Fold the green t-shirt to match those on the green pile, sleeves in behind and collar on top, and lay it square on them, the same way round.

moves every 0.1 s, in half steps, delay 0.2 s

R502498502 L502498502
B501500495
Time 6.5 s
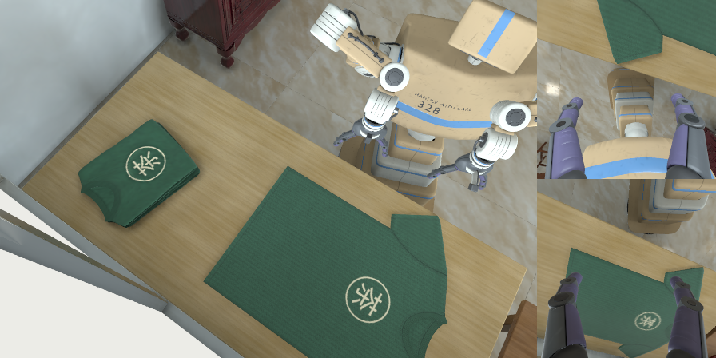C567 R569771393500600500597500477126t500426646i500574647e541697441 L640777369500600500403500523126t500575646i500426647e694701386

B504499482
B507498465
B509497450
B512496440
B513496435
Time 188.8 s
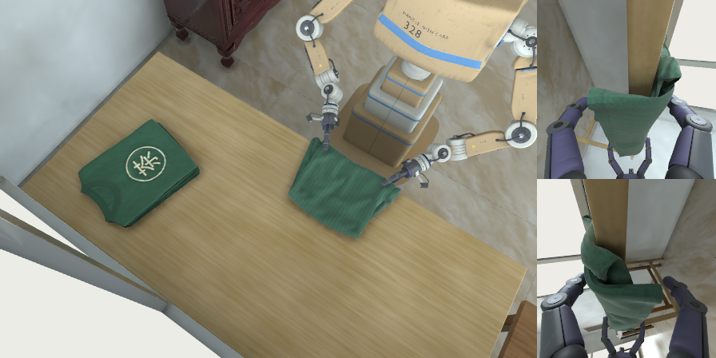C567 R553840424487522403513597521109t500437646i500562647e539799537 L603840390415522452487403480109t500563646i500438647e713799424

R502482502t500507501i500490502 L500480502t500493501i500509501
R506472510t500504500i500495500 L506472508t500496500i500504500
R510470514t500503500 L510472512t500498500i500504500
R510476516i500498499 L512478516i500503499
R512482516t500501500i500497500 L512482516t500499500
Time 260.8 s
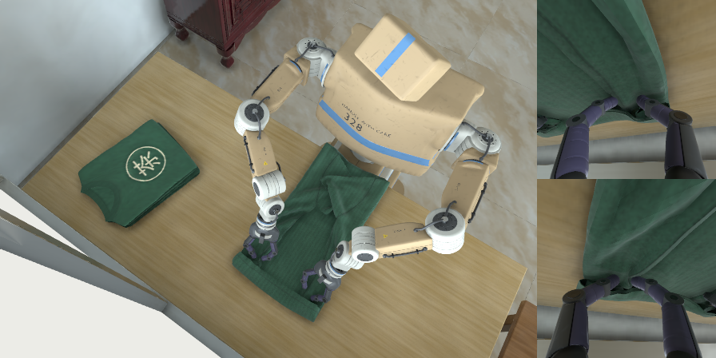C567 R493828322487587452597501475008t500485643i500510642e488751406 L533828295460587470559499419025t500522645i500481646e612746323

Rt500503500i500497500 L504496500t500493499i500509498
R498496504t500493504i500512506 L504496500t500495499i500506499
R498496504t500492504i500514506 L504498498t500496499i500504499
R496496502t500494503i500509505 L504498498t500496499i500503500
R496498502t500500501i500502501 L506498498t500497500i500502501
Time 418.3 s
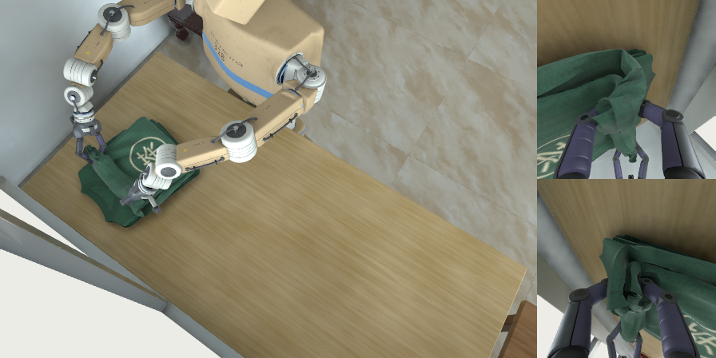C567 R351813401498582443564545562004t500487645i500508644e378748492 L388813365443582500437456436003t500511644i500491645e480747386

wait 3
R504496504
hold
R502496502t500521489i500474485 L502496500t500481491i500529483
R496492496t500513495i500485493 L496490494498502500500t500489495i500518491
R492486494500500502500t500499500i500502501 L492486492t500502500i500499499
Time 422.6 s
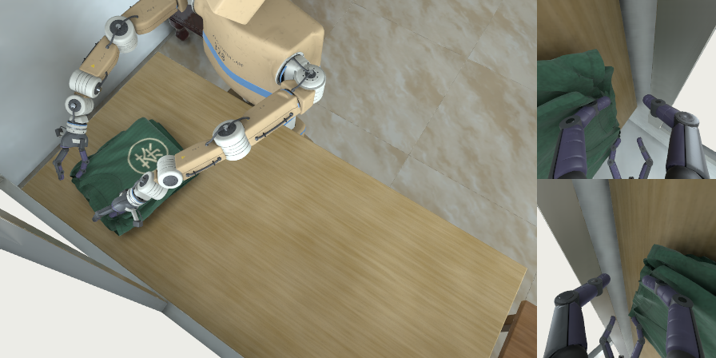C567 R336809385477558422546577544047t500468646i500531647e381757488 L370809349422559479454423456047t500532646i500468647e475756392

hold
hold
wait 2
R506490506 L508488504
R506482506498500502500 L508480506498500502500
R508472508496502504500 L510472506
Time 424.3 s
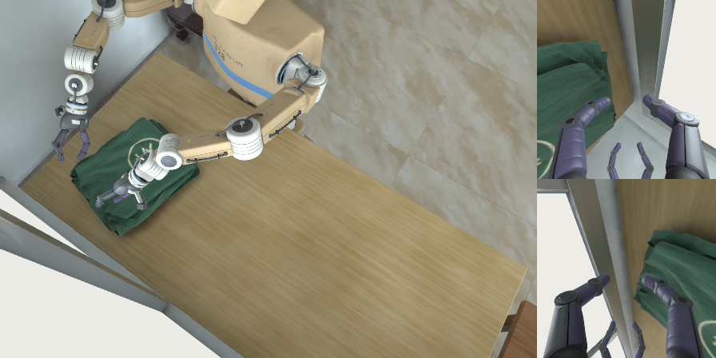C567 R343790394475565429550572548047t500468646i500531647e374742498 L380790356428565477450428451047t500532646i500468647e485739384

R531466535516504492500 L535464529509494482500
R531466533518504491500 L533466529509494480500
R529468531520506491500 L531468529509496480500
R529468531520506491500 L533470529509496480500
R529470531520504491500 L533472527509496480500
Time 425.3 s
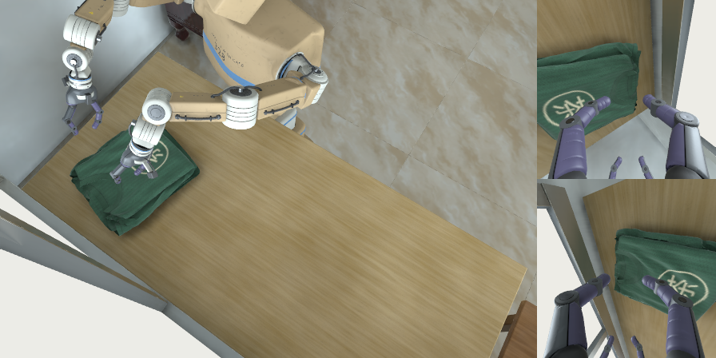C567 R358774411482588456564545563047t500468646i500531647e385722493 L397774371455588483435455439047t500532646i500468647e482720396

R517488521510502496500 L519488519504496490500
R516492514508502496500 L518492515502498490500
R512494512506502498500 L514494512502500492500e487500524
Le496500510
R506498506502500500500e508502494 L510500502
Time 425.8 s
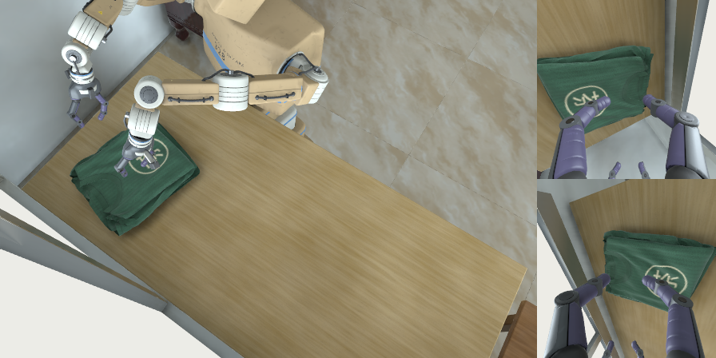C567 R362771415485593465567535565047t500468646i500531647e394717489 L401771375465593486433465435047t500532646i500468647e476718406

hold
R504500504
hold
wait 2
R504500506 L506500504
R506500508
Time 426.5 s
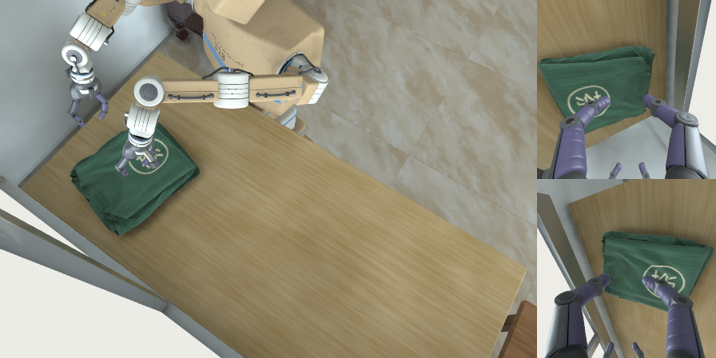C567 R363771416485593466567534565047t500468646i500531647e396716489 L402771375466593486432466435047t500532646i500468647e476717407

L506500504
hold
hold
R500502504498500502500 L506502498498498502500
R496504504498500504500 L506504494496498504500
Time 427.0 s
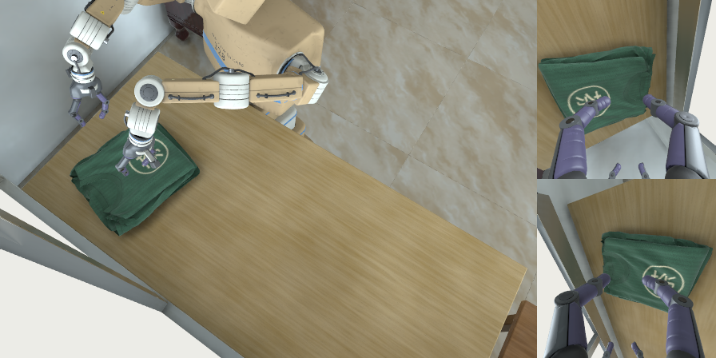C567 R363771416485593466567534565047t500468646i500531647e395716489 L402771375466593486432466435047t500532646i500468647e476717406

R490506504496500506500 L504506490496500506500
R488506502494500506500e477500519 L504508488494500506500
R484510502492500508500 L502510484492500508500
R482512501490500512500 L503512480488500510500
R478516499490502514500 L501516474488500512500
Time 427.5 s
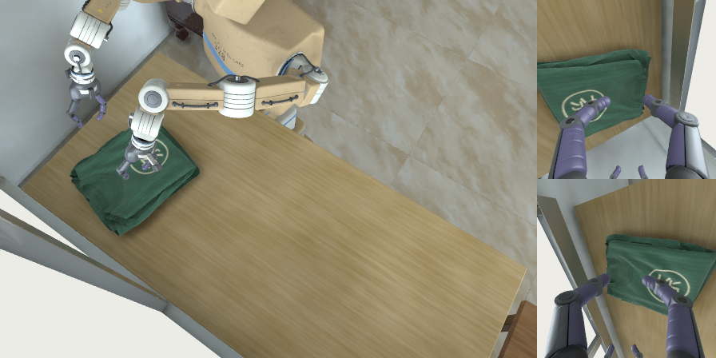C567 R360773416481591463566540564047t500468646i500531647e390716493 L402773372463591482434460436047t500533646i500468647e480716401

R474516497488502514500 L499518470488498512500e523512469
R470520495488500514500 L497522468486498514500
R468522495488500516500 L495522468484500514500
R470524493486500516500 L493524466484500516500
R470524493486502516500 L493524468486500516500
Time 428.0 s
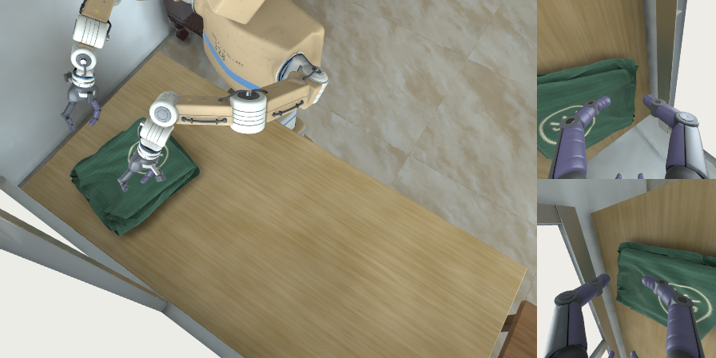C567 R352778415470584454560554559047t500468646i500531647e382719500 L401778364453583471440446441047t500533646i500468647e487718391

R468526493488502516500 L493526466486498514500
R468526491488500514500 L491526464486498512500
R466528487490500514500 L487528464488500512500
R462530485490502514500 L485530460488498510500
R463530483490502512500 L485530458488498510500
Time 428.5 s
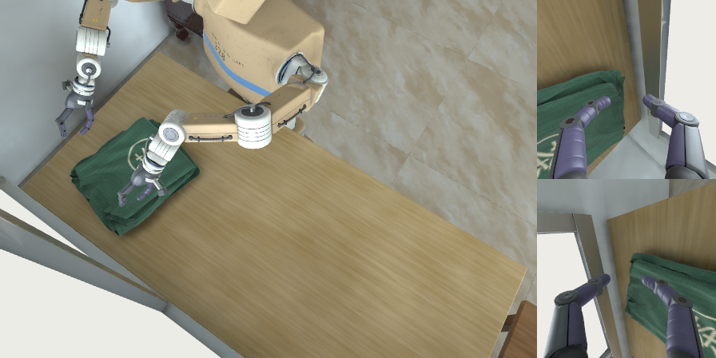C567 R343785411459573445553568551047t500468646i500531647e376725504 L397785354444573460448432449047t500533646i500468647e491724385

R463532483490502512500 L483530459488498510500
R465536481490502512500 L483534457490498510500
R467538481490502512500 L483536461490500510500
R470538483490502512500 L485536468490500510500
R474540485492500512500 L487538472488498510500
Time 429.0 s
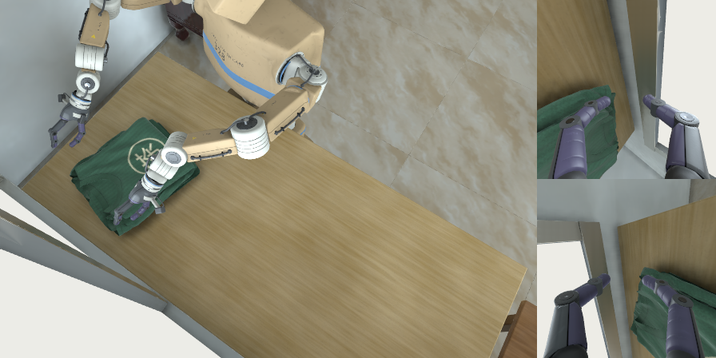C567 R332795406450563440546577544047t500468646i500531647e373735502 L392795342439564452454423455047t500533646i500468647e489734382

R482540487492500510500 L489540480490498510500
R488540492494500506500 L490540486494500508500
R492538494496500504500 L494538490496500506500
R494536494496500504500 L496536494
R496530496 L496530498498500502500
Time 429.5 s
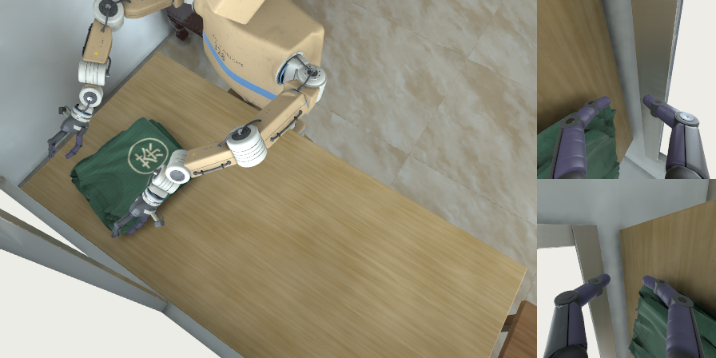C567 R326806402445555437540583539047t500468646i500531647e373745499 L388806335435555447460417461047t500533646i500468647e486745381

R500524498498500502500 L498526500498500502500
R502520500 L500522500498500502500
R500512502 L500514500
R502506502 L502506502
hold
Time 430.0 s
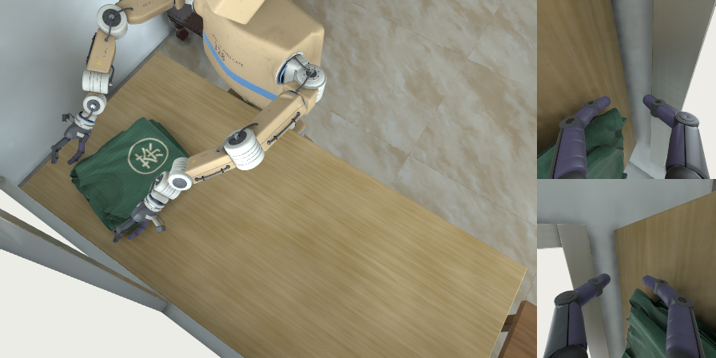C567 R324814400444553436538585537047t500468646i500531647e374752497 L387814334435553446462415463047t500533646i500468647e484752383

hold
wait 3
R500494502 L502494502
hold
L502494502
hold
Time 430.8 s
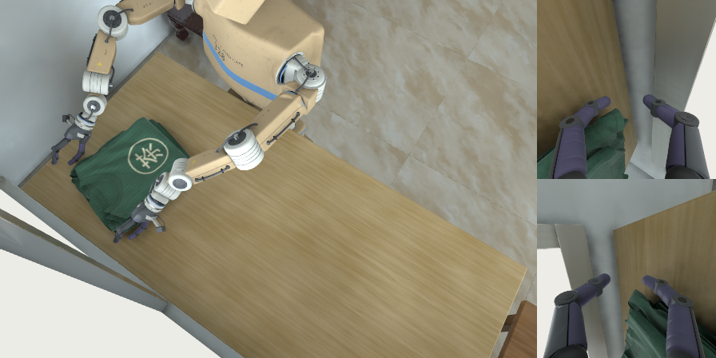C567 R324814400444553436538585537047t500468646i500531647e374753496 L386814334435553446462415463047t500533646i500468647e483753383

hold
R504496500 L502496504
R506496498 L500498506
R508498496 L498498508
R510498496 L496498510
R512498494 L494496512
R512496492 L492496514
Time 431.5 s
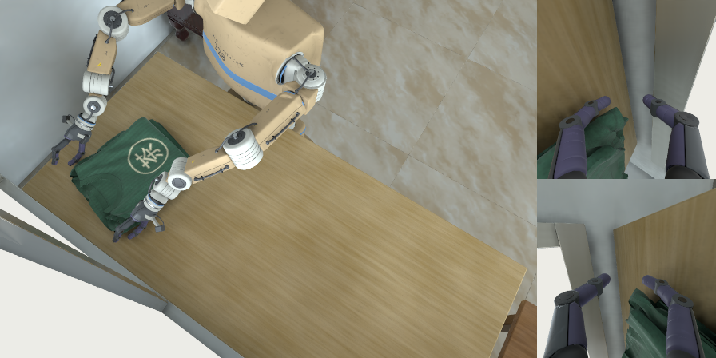C567 R325814399444553436538585537047t500468646i500531647e374753495 L386814334435553446462415463047t500533646i500468647e483753383

R512496492 L492498514
R512496492 L494498514
R512496492 L494496514
R512496494 L494496514
R512496494 L492496514
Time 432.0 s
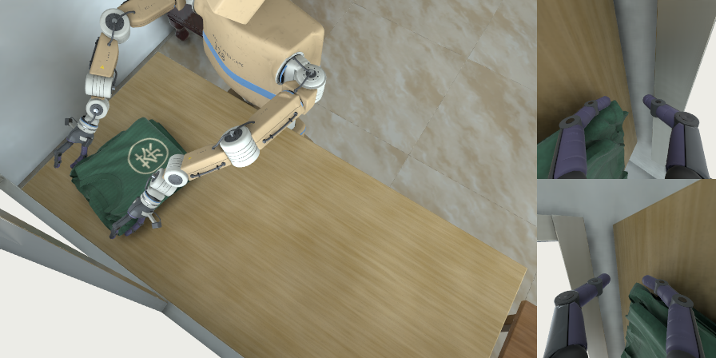C567 R327814397444553436538585537047t500468646i500531647e376754493 L383815337435553446462415463047t500533646i500468647e480754386

R512494492 L492494514
R512492492 L492492514
R512492492 L494492514
R510492494 L496492512
R510494496 L496492510
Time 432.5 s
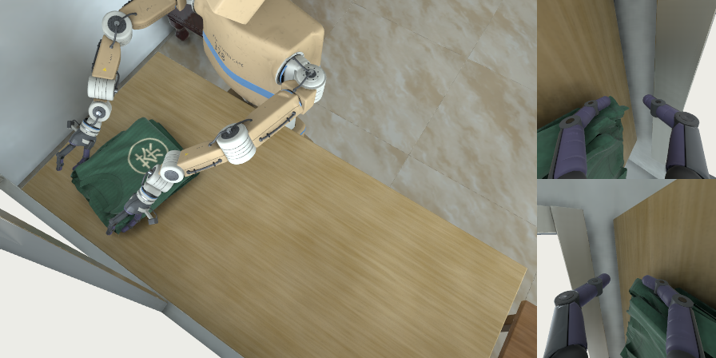C567 R330814394444553436538585537047t500468646i500531647e378754491 L380814340435553446462415463047t500533646i500468647e478755388

R510494496 L496494510
R508496496i500502500 L498496510i500499500
Li500498500
hold
Ri500503500 Li500497500
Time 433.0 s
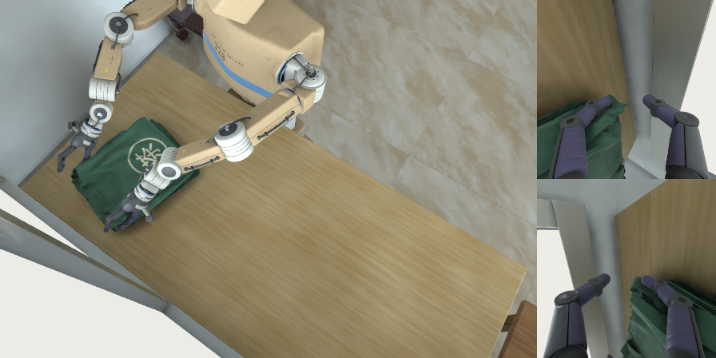C567 R331813392444553436538585537046t500468646i500530647e379754489 L378813342435553446462415463046t500533646i500470647e476755390

Ri500503499 Li500496500
hold
Li500495500
R498498508i500504500 L506498500
R494498512 L512498494i500495500
R487496518 L518498489i500494500
R487496520i500503501 L524496485
R489496524i500499501 L526496485i500499500
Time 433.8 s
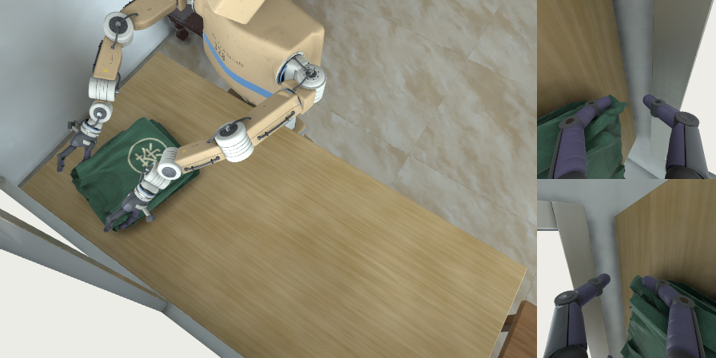C567 R331813393444553436538585537047t500468646i500532646e379754490 L379813341435553446462415463047t500533646i500469646e477754389

R491496526 L530496485i500502500
R495496528 L530496489i500503500
R503496528i500498500 L532496497
R509498532 L536498509
R513500534 L538500515
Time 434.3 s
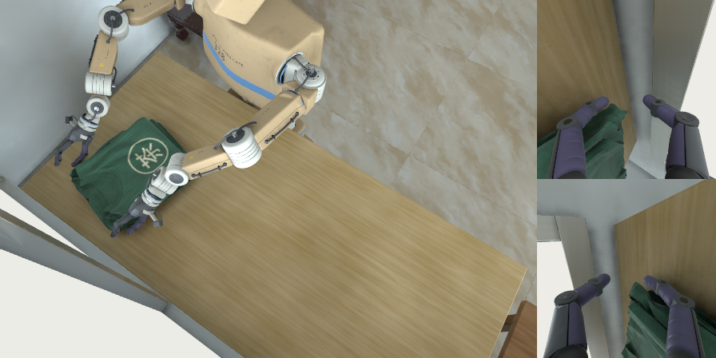C567 R328813399444553436538585537048t500468646i500533647e374752496 L385813337435553446462415463050t500533646i500466646e483752383

R517498533 L533498519
R517498527 L527500521
R519500525 L527500521e512490490
R521502523 L525500523e510492492
R521500521 L523498523e508494492
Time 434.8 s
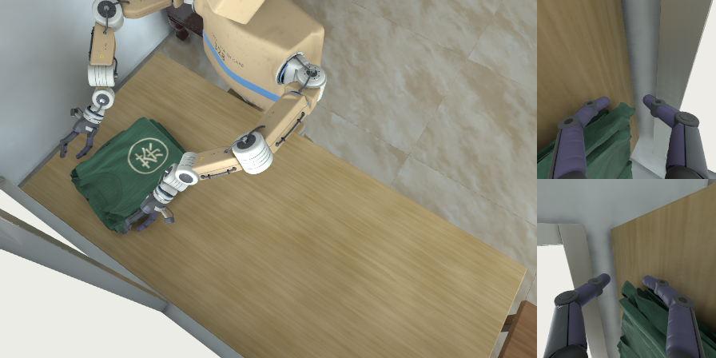C567 R331813407444553436538585537047t500468646i500532647e370750503 L393814341434553446462415463049t500533646i500467646e490749378

R520498517 L519500521
R516498510 L514498516
R512498506e500498496 L510498510
Re502498494 L506498506
hold
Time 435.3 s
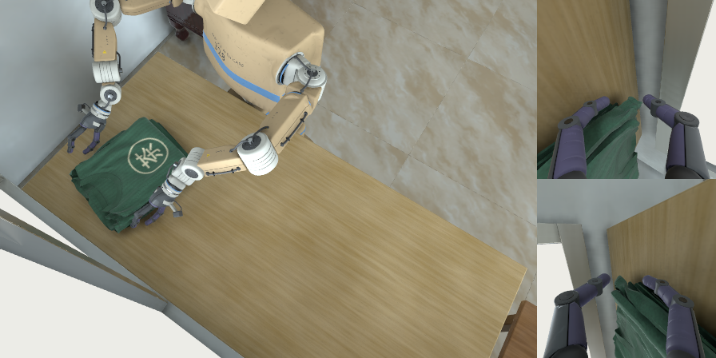C567 R336814411444553436538585537047t500468646i500532647e368749506 L399814346434553446462415463049t500533646i500467646e494747376

hold
hold
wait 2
R504496502 L500496504
R506496500 L498496506
R508496496 L496496510
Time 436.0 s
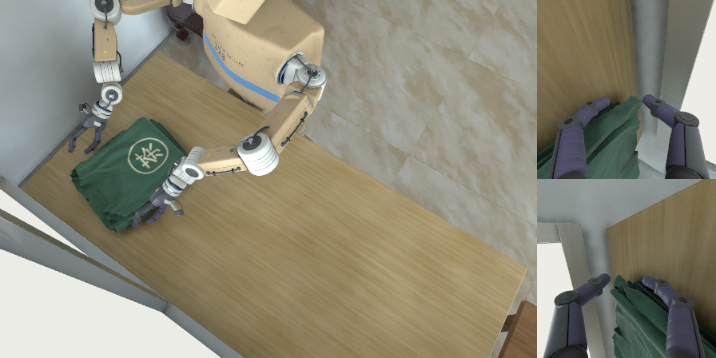C567 R336814411444553436538585537047t500468646i500532647e368748506 L399814347435553446462415463049t500533646i500467646e494746376

R510498492 L492498512
R512498490 L490498514
R514498490498498500500 L490496516500502502500
R516496490 L489496518
R516496490 L489498518
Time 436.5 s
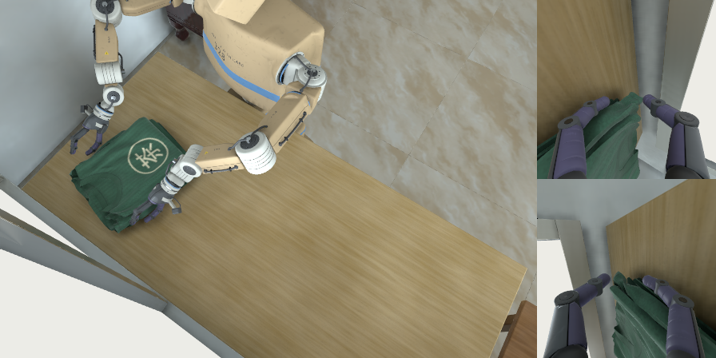C567 R338814410444553436538585537047t500468646i500532647e369748504 L397814349435553446462415463049t500533646i500467646e492747377

R514496488 L490498516
R514496488 L490498516
R514496490 L492496514
R512498492 L492496514
R510498494 L494496512500502500500
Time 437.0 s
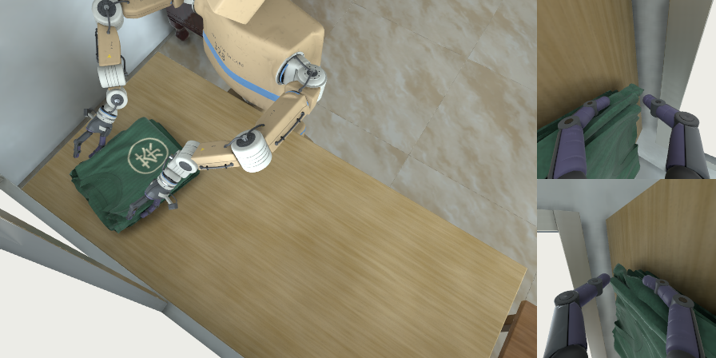C567 R342814406445553435538585537047t500468646i500532647e370749502 L394814353434553447462415463048t500533646i500468646e489748379

L496498510
R506496498498498498500i500501500 L500498506
R502496502 L506498502502500502500i500499501
R496496510i500502500 L510496498
R489498518 L516496492
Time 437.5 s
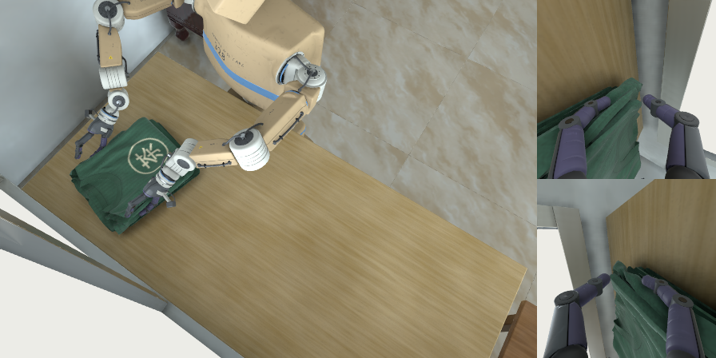C567 R343814405445553435537585538046t500468646i500531647e371749501 L393814354434553447461415464047t500533646i500469646e488748380

R487496522i500501500 L522496489
R489494524 L524496489
R495496524 L524496489
R501498522 L522496491
R509496520 L522496499
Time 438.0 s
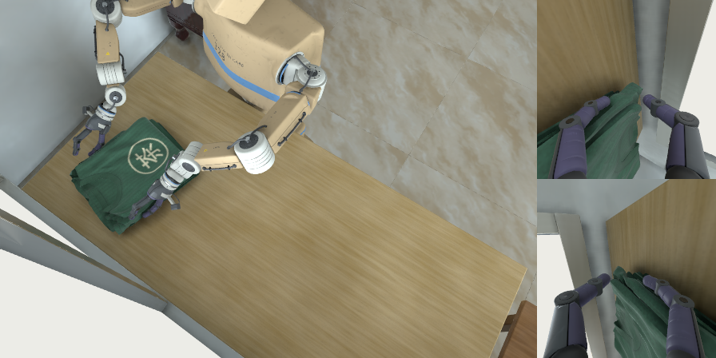C567 R340814409446553435538585537048t500468646i500532647e369748505 L396814352433553447462415463048t500533646i500468647e492747377

R513496522e498492508 L524496509
R517498525 L528496515e510492494
R519498527 L527496519
R519496527 L525498525
R519498525 L523498525
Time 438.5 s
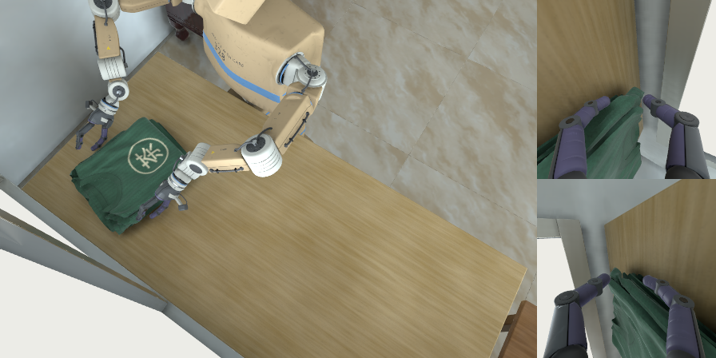C567 R342814415446553435538585537048t500468646i500532647e367747509 L403814352433553447462415463048t500533646i500468647e496745374

R521498525 L521498527
R525498523 L519498527
R528498517 L517498527
R526498513 L517498525
R522498505 L511498520
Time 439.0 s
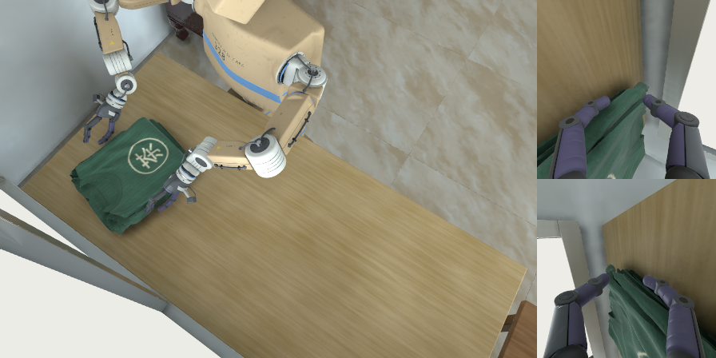C567 R348814421446553434538585537048t500468646i500532647e365746513 L408814359433553447462415463048t500533646i500468647e499745373

R520498497 L505498520
R520498491 L497498522
R522496489 L489498524
R520496489 L485498522
R518496491 L485496520
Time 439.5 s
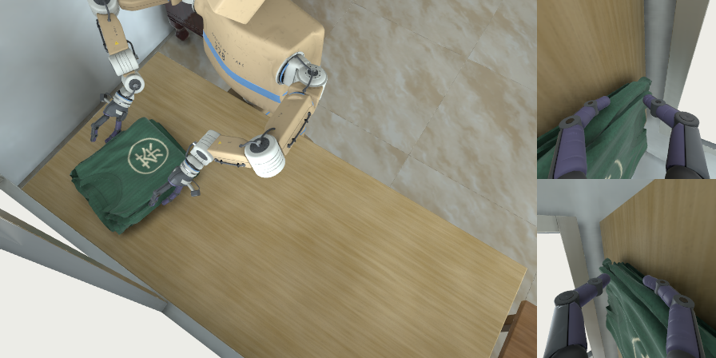C567 R353814422446553435538585537048t500468646i500532647e366747511 L410814364433553447462415463048t500533646i500468647e498745374

R516498492 L490496516
R512498496 L494496510i500500499
R504496502 L500496502
R498496508i500501500 L508498496e504496498
R490496516 L516496488e512492492
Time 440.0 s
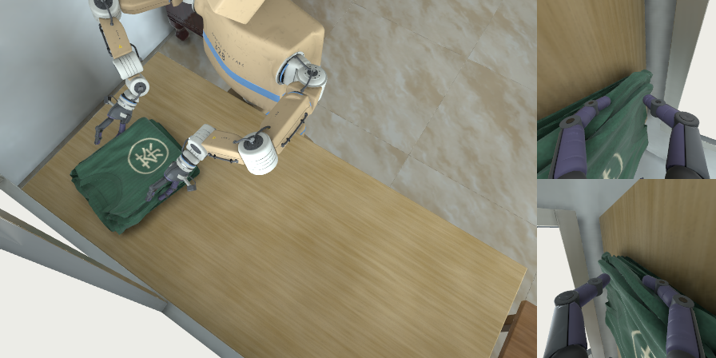C567 R357814419445553435538585537046t500468646i500531647e368747507 L407814368433553447462415464047t500533646i500469647e493746376

R483496524 L523494481e524494489
R481492525 L527492479e526492485
R483490524 L525492481
R490484514502500496500 L516486488504500498500
R496476506506500492500 L508478494506500494500
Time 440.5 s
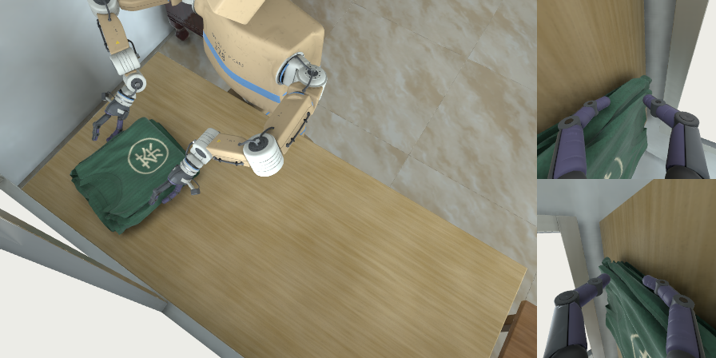C567 R353814424446553435538585537047t500468646i500532647e365747513 L411814364433553447462415463048t500533646i500468646e498744374

R500460502510500490500e506466496 L502462500510500490500
R502448502512500488500e510454496 L502450500512500488500
R504440502512500486500e510454500 L502440502512502488500
R504438500512500486500e512456498 L502438502512502488500
R502442500512498488500e512462496 L500440502512500486500
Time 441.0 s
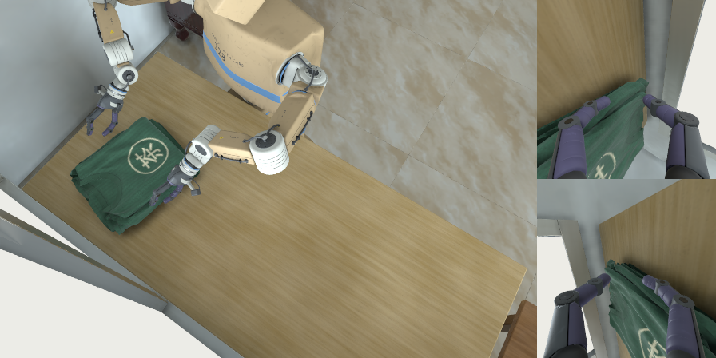C567 R352806425450560438544580542047t500468646i500532647e366739515 L413807362436560452457420458048t500533646i500468646e502738373

R502448498510498488500e514464494 L500446502512500486500
R504452498510500486500e514468492 L498450506512500488500
R506454496512500486500 L498454506514500488500
R506456496512500486500 L496456506514500488500
R506460496512500486500 L496460508512502488500
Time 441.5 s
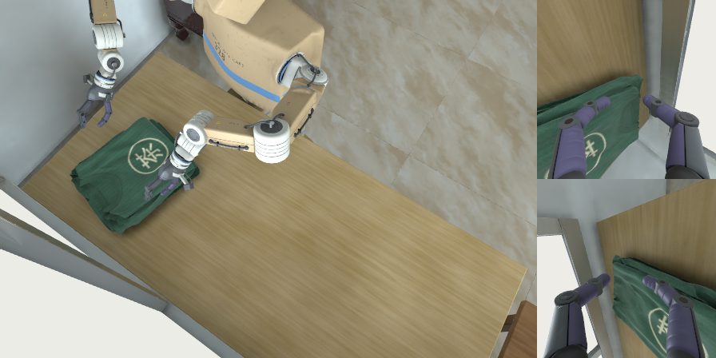C567 R353793425459572444552569550047t500468646i500532647e369728515 L413793363443572460448431449048t500533646i500468646e503727377

R508460496512500486500 L494460510512502488500
R510460494510498486500 L494460512512500486500
R510462494510498486500 L492460512512500488500
R510462492512500488500 L492462514514500488500
R512466492512500488500 L492466514512500488500
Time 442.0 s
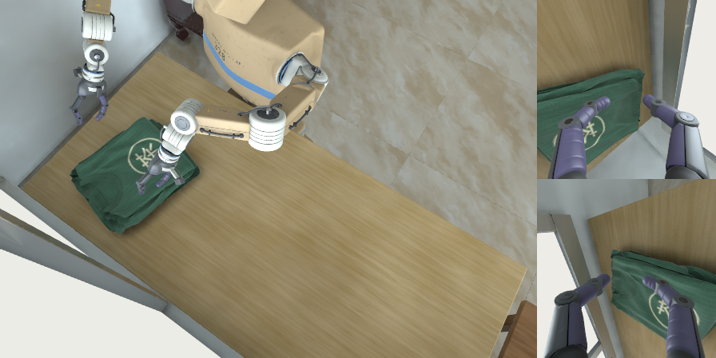C567 R354783424469583453560555558047t500468646i500532647e374722510 L411783365452583470441444442048t500533646i500468646e498720382

R514470492510500488500e539480459 L492470514512502488500
R512474494510500488500e543480459 L492474514510502488500
R510476492508500490500e543486459 L492476514508500492500
R510480494506500492500 L494482512508500494500e463494543
R510482496504500494500 L496484510506500494500e465496543
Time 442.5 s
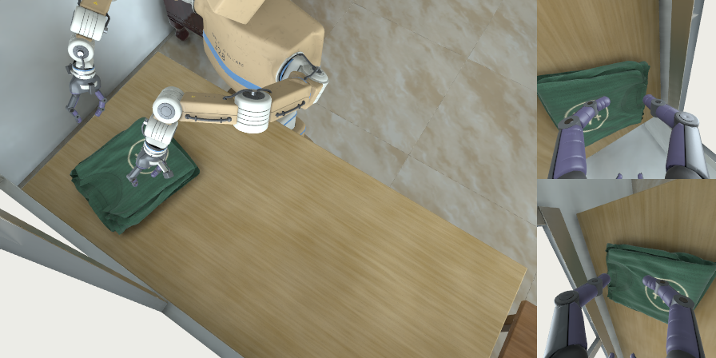C567 R357775421480590462565541563047t500468646i500532647e383715501 L408774369461590481435459437048t500533646i500468646e489716392

R508488498504498496500 L498486508504500496500
R506490500504500496500e525500475 L500490508504500496500
R504494500502500498500e516500484 L502494504502500498500
hold
R504500504
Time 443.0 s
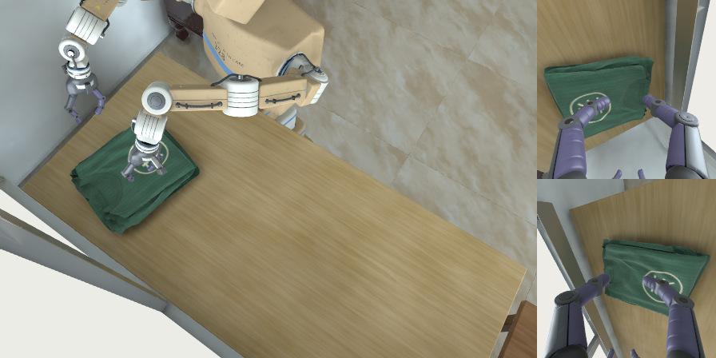C567 R359771420485593466567534565047t500468646i500532647e391714494 L407771371466593486433466435048t500533646i500468646e482714401

hold
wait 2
R504500504 L504500502
L506502504
hold
hold
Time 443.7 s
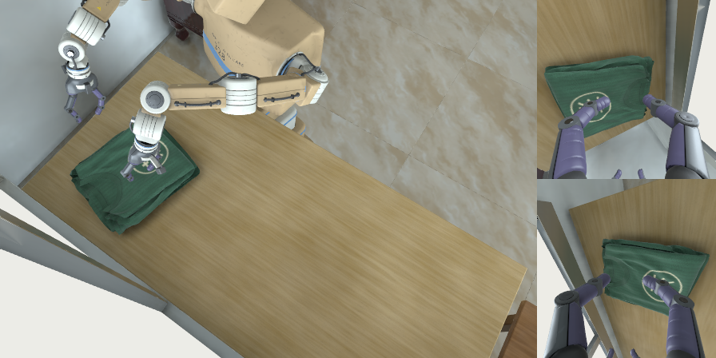C567 R359771420485593466567534566047t500468646i500532647e391713494 L406771371466593487433466434048t500533646i500468646e481715401

hold
R506502510 L510502504
R512504516498500502500 L518502511498500502500
R517504525494500502500 L526502517498502506500e545488461
R523504531492498502500 L531504521498502508500
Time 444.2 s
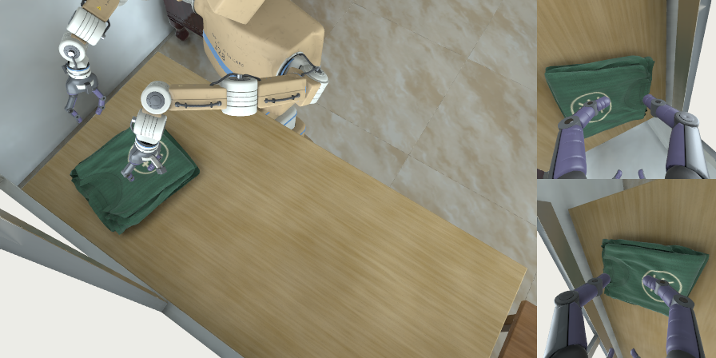C567 R359771420485593466567534566047t500468646i500532647e390713495 L407771371466593487433466435048t500533646i500468646e482714400

R529506537492498502500 L537506527498502508500
R531508541492498504500 L543508529498502510500
R535508545490496504500 L547510533498504512500
R537508549488496504500 L551510536498504512500
R538510551488496504500 L553510538498504510500
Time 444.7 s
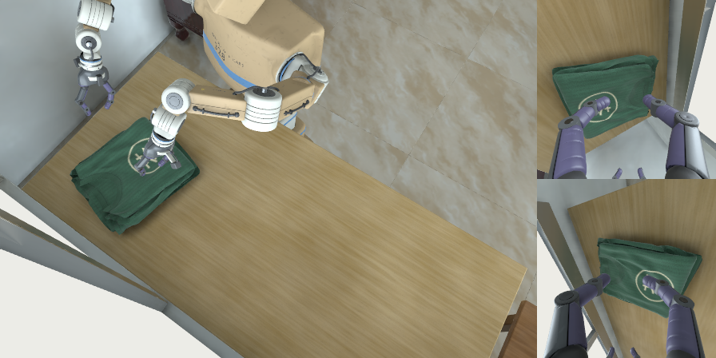C567 R365773428483590460566541564047t500468646i500532647e380713510 L415773376459590484435459436048t500533646i500468646e498712388

R538510551490496504500 L551510536498504510500
R537510549490496502500 L551512536496504510500
R535512549490496502500 L551512534496504510500
R536512551490496504500 L551510536498504512500e544504487
R537510549490496504500 L551510536498504510500
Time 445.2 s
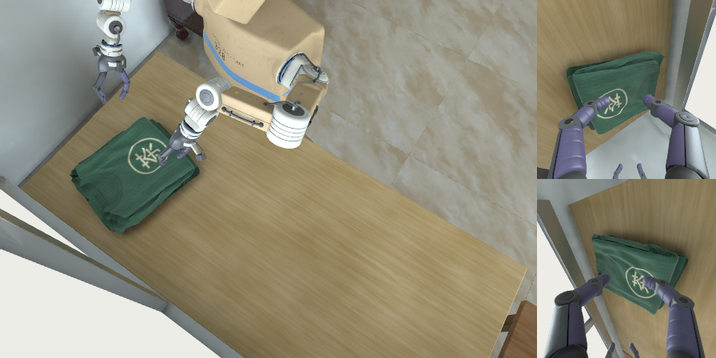C567 R375776441481584449562550560047t500468646i500532647e372716527 L428776385449584483438450440048t500533646i500468646e513715379

R537510547490496504500 L549510533498504510500
R533510543492496502500 L543510529498502508500
R527508535492498502500e499500528 L537508525498502508500
R525506527494498502500e507488522 L531504523498502506500
R530508515498494502500e535444519 L524502517498502504500
